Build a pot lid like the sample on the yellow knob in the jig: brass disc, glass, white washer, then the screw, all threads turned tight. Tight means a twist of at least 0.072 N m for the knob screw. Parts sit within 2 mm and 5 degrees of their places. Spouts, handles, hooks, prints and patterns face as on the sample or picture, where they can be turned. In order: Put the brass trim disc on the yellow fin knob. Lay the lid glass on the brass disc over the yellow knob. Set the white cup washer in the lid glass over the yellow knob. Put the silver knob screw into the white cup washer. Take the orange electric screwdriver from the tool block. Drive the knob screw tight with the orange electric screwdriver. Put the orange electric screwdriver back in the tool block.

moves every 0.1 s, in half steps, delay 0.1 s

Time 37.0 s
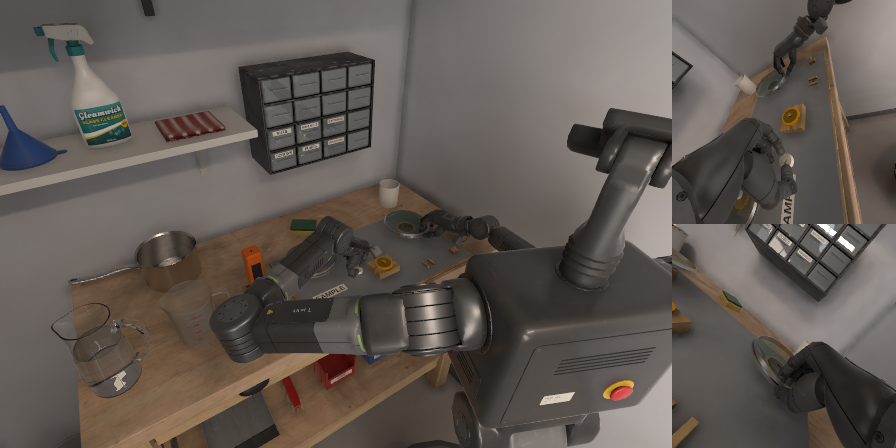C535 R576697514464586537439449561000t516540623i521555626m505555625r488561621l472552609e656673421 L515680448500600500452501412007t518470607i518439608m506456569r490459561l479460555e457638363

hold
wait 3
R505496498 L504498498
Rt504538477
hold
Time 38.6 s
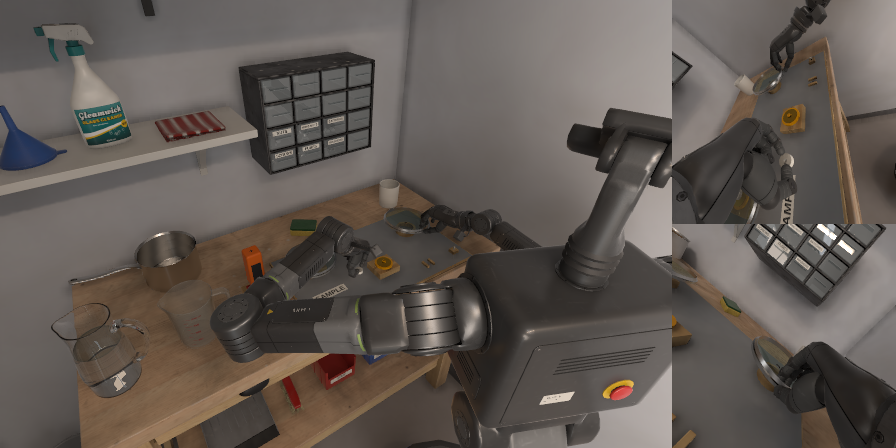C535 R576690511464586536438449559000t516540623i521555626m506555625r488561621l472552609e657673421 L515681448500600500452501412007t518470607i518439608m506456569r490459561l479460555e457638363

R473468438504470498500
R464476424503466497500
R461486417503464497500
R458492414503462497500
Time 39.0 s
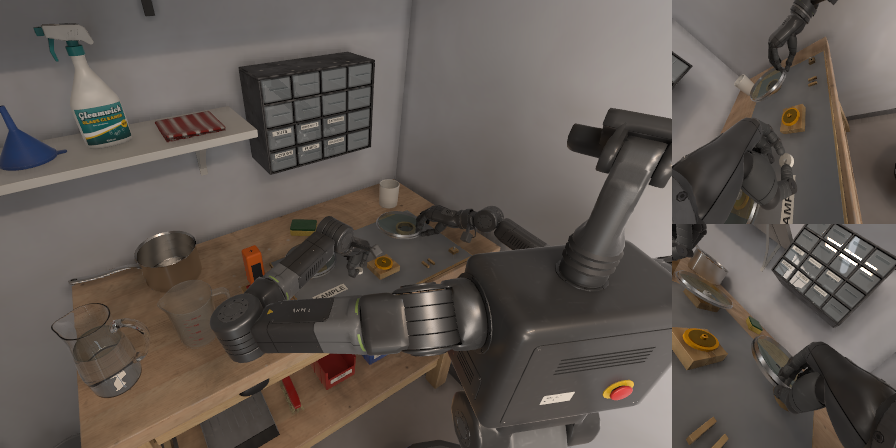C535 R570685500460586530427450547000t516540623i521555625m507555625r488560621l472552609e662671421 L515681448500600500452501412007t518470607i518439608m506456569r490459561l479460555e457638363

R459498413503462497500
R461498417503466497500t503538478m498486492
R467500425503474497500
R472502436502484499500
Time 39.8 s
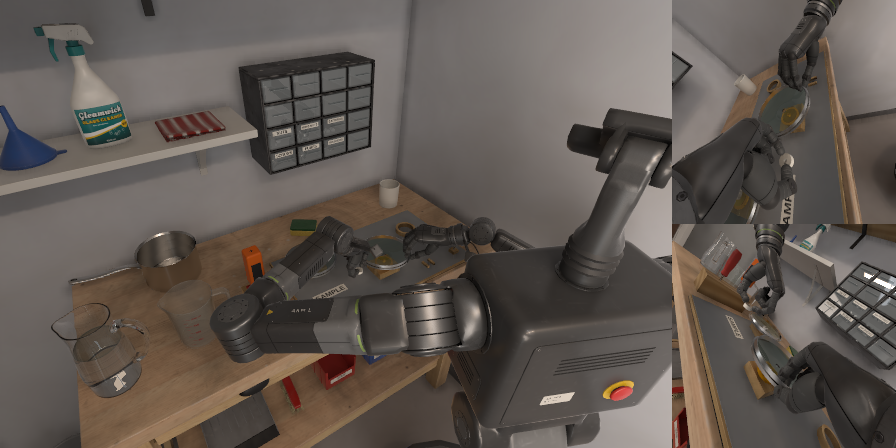C535 R556686472456588519414452519000t516540623i521555625m507555625r488560621l472552609e662673419 L515681448500600500452501412007t518470607i518439608m506456569r490459561l479460555e457638364

hold
hold
hold
hold
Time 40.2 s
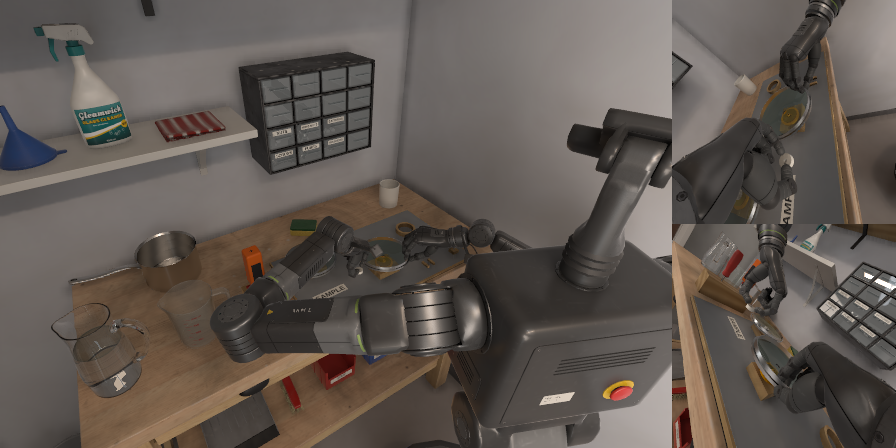C535 R556687471456588519414452519000t516540623i521555625m507555625r488560621l472552609e662674418 L515681448500600500452501412007t518470607i518439608m506456569r490459561l479460555e457638364

hold
Rt503537478m498485491
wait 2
R504502498502500504500t504537479m500487493
R505508498503500503500
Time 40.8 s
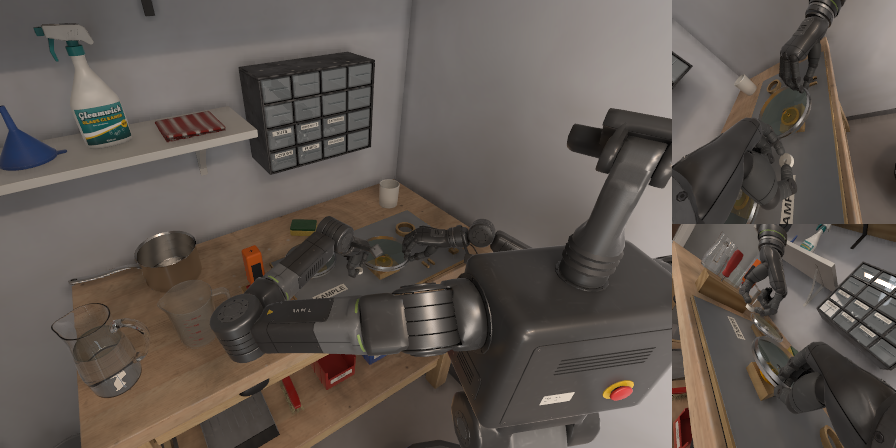C535 R556687471456588519414452519000t516540623i521555625m504555624r488560621l472552609e662674418 L515681448500600500452501412007t518470607i518439608m506456569r490459561l479460555e457638364

R505512498503500503500
R505510498504500505500
R505506498503500503500
R504502498503500503500
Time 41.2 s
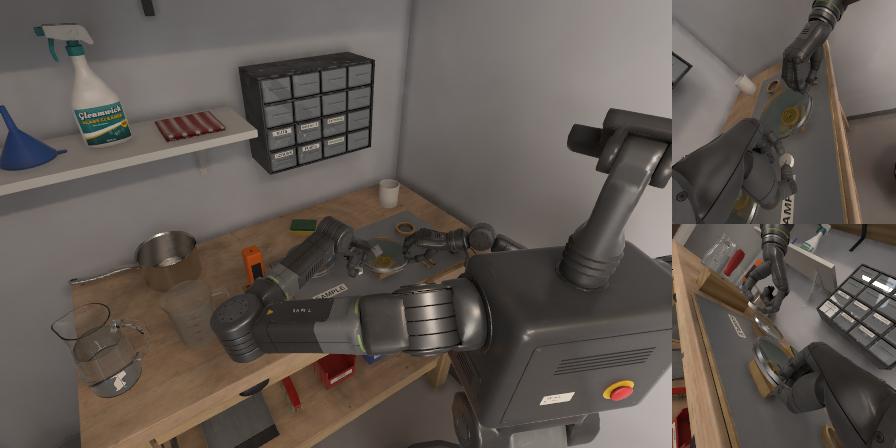C535 R556689471454586520415450518000t516540623i520555625m503554624r488560621l472552609e663675417 L515681448500600500452501412007t518470607i518439608m506456569r490459561l479460555e457638364

R502500499
hold
hold
hold
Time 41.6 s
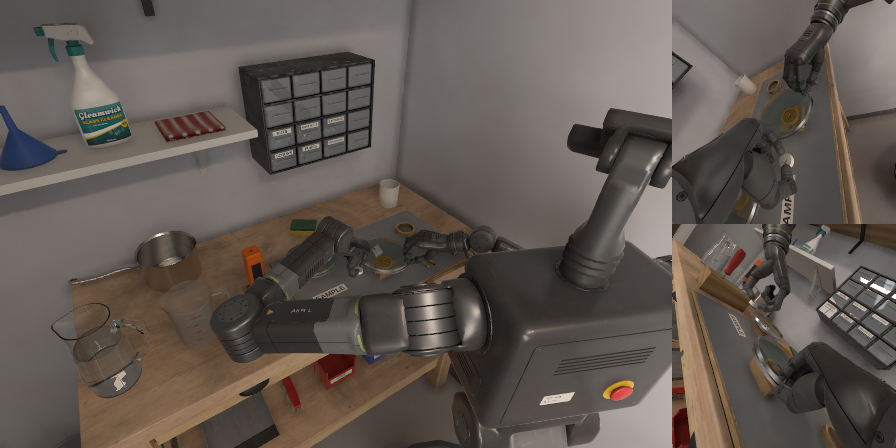C535 R556690471453586522415450518000t516540623i520555625m503554624r488560621l472552609e663675416 L515681448500600500452501412007t518470607i518439608m506456569r490459561l479460555e457638364

hold
hold
Rt503537479i498475486
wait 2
R503496497i497476487m502487492
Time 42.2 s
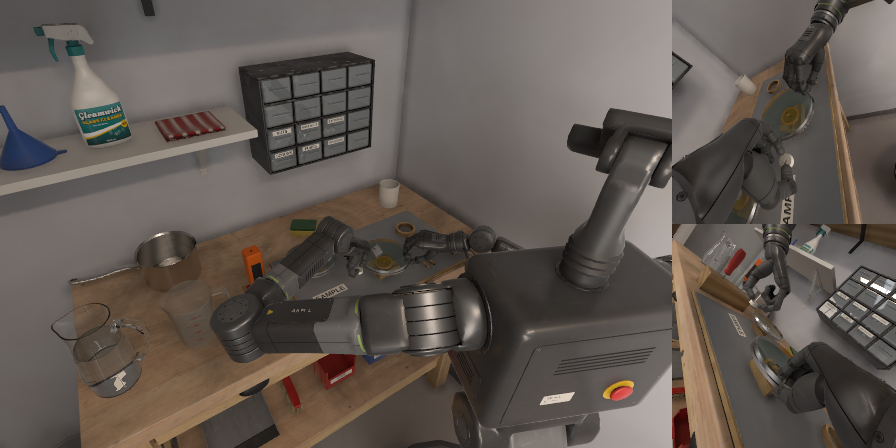C535 R556690471453586522415450518000t516540623i522555625m503555625r488560621l472552609e663675416 L515681448500600500452501412007t518470607i518439608m506456569r490459561l479460555e457638364

R502498495
R502498495
R502498495
hold
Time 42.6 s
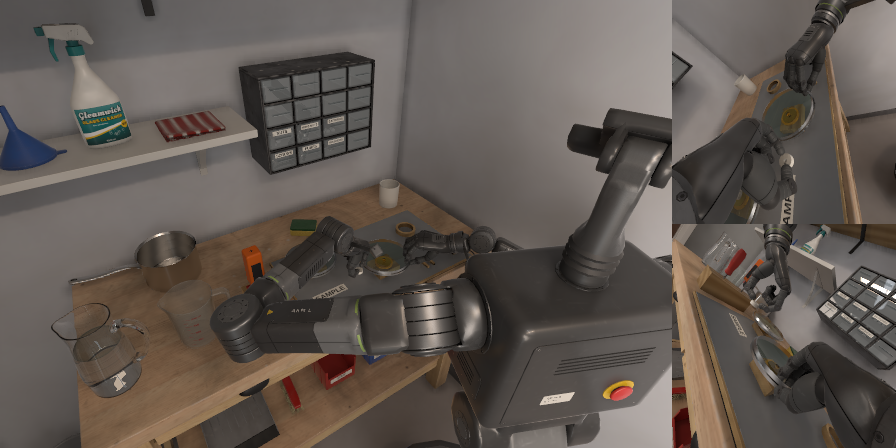C535 R556690470453586522415450518000t516540623i522555625m503555624r488561621l472552609e663676416 L515681448500600500452501412007t518470607i518439608m506456569r490459561l479460555e457638364

hold
hold
Rt502536479m502486491
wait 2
R503494501
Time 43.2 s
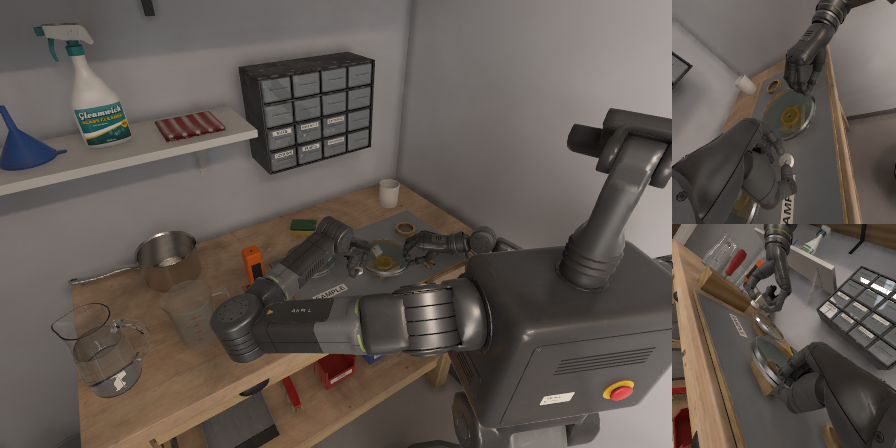C535 R556690470453586522415450518000t516539623i522555625m505555624r488561621l472552609e664676416 L515681448500600500452501412007t518470607i518439608m506456569r490459561l479460555e457638364

R504494505
hold
hold
hold
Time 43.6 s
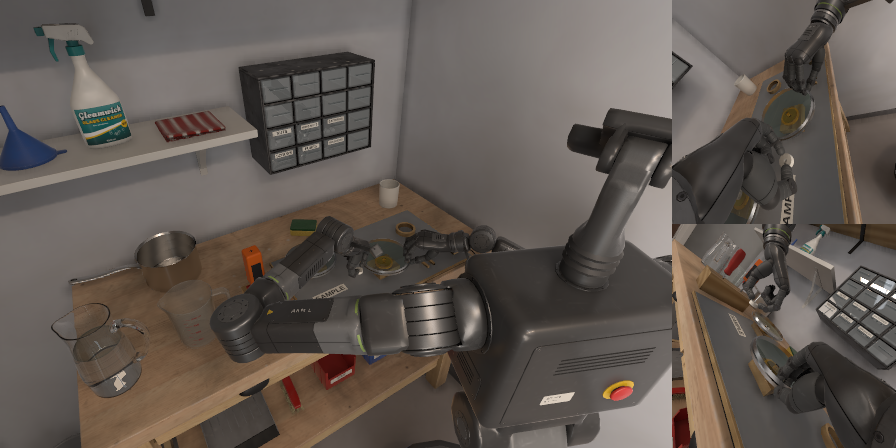C535 R557690471453586521415450518000t516539623i522555625m505555624r488561621l472552609e664675416 L515681448500600500452501412007t518470607i518439608m506456569r490459561l479460555e457638364

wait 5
R502500499
R502504499
R502510499
R502510499
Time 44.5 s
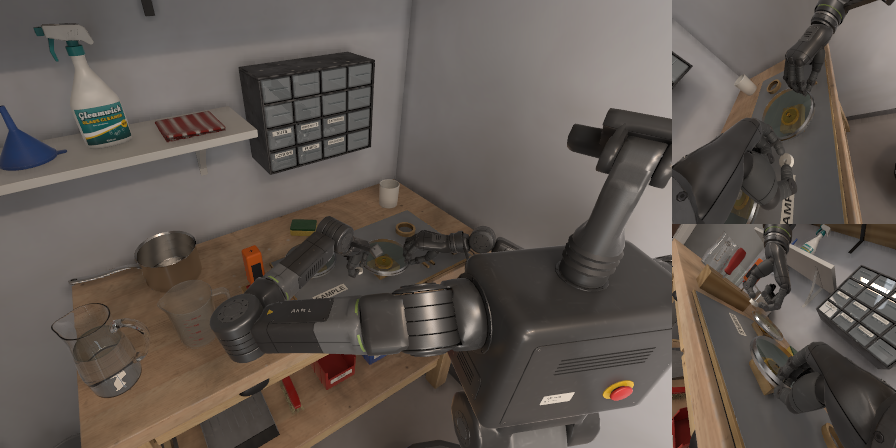C535 R557691471453586522415450518000t516539623i522555625m505555624r488561621l472552609e664675416 L515681448500600500452501412007t518470607i518439608m506456569r490459561l479460555e457638364

R502508499
Rt502536480m500485490
R503500497
hold
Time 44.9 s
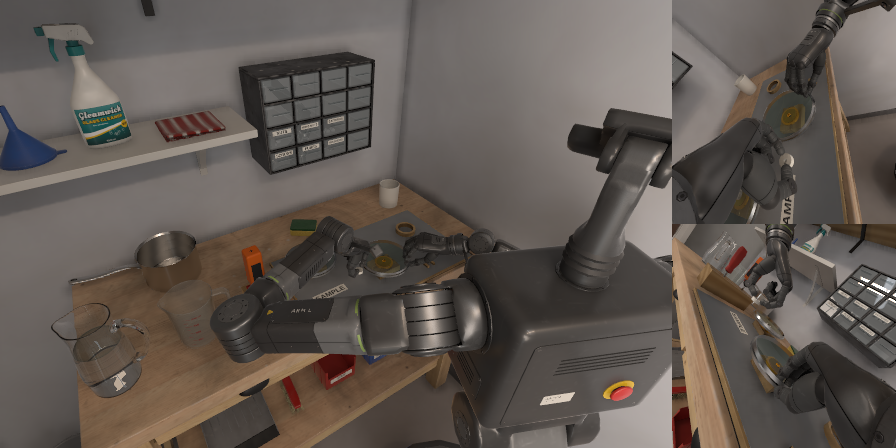C535 R557693471453586522416449518000t516539624i522555625m503554624r488561621l472552609e663676416 L515681448500600500452501412007t518470607i518439608m506456569r490459561l479460555e457638364

Rm503486491
hold
hold
hold
R503498501499500498500t501529486i498481491m504489493r501497499
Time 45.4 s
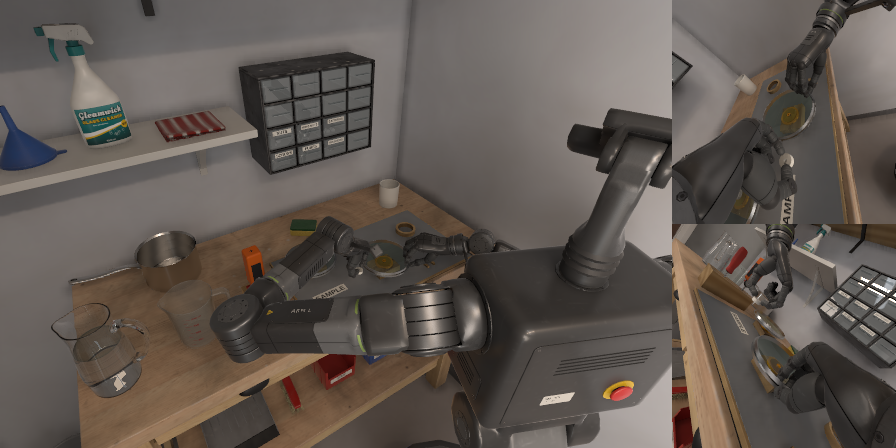C535 R556693471453586521416449517000t515539624i522554625m501554624r487560620l472552609e664676415 L515681448500600500452501412007t518470607i518439608m506456569r490459561l479460555e457638364

Rt500510496i499493497m501497498r500499500
R502498499t500499500i501500500m499500500r500501500l500501500
Rt500499500i501501500m498501500l500502500
Rt500499500i501502500m499502500r500502500l500503500
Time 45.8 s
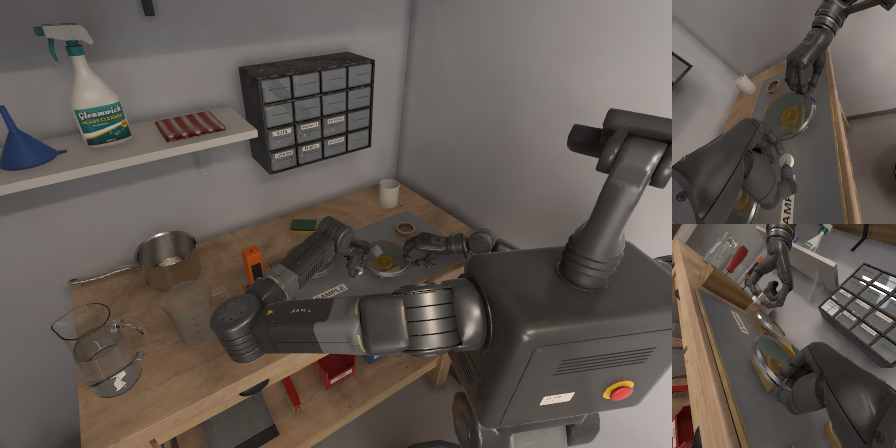C535 R557693471454586521415450518004t515537624i522556625m501555624r487561621l472553609e663676416 L515681448500600500452501412007t518470607i518439608m506456569r490459561l479460555e457638364

Rt500499500i500502500r500503500l500503500
Rt500495500i500505500m499505500r500506500l500506500
Rt500488500i500512500m499512500r500510501l500514500
Rt500489500i499515499m501511500r500508501l500512500
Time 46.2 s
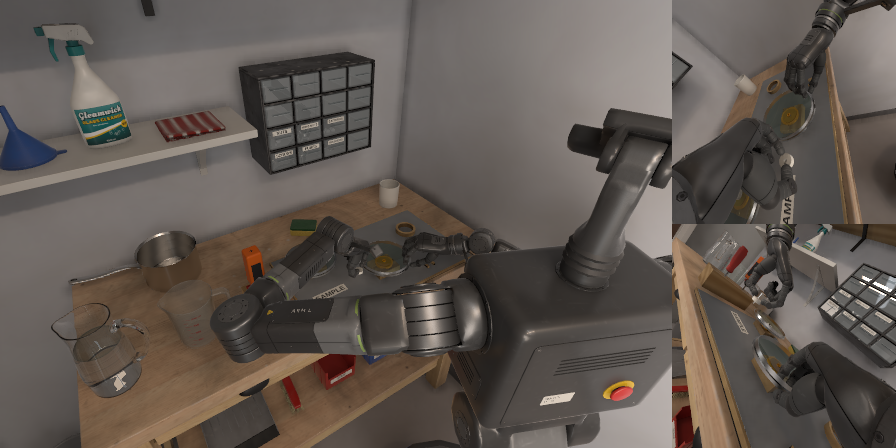C535 R557693471454586521415450518012t515533624i522560625m501560624r487565621l472558609e663676416 L515681448500600500452501412007t518470607i518439608m506456569r490459561l479460555e457638364

Ri499508500m503507501r501506501l500509500
Rt500498500i500501500m502503501r501501500l500505500
Rm502501500r501499500
R504496498m501500500r500497500
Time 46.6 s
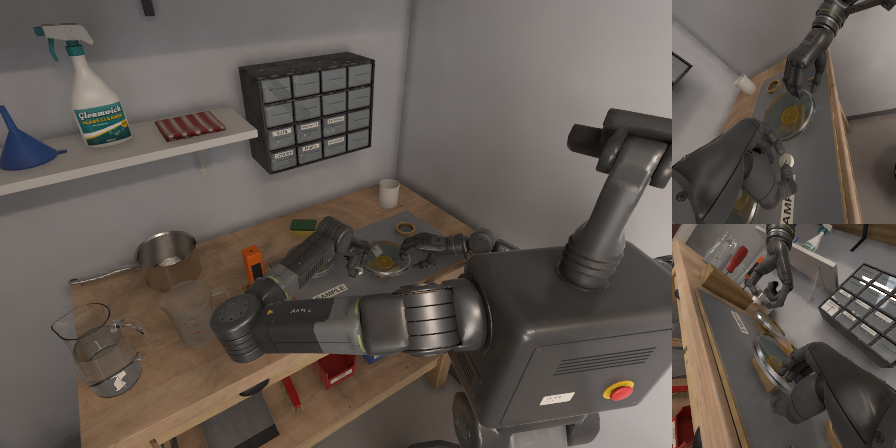C535 R557693471454586521415450518031t515524624i521570625m503569625r487573622l472571609e663676416 L515681448500600500452501412007t518470607i518439608m506456569r490459561l479460555e457638364

R509484496
R516472493
R523458492
R525452493
